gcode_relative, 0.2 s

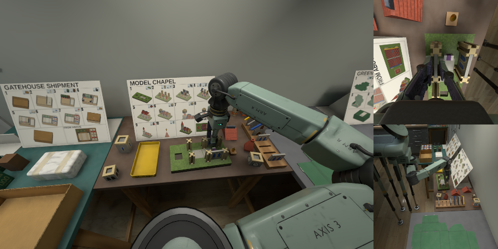R 596 -154 925, 1 -1 -100, -100 -6 -1, 16. Base. Head -5 43. Camera 239 -7 1345, 73 -7 -68, -9 -100 0

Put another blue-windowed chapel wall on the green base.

G91 G1 X-0.2 Y-2.0 Z15.8 A0.0 B0.0 C0.0 S19.1
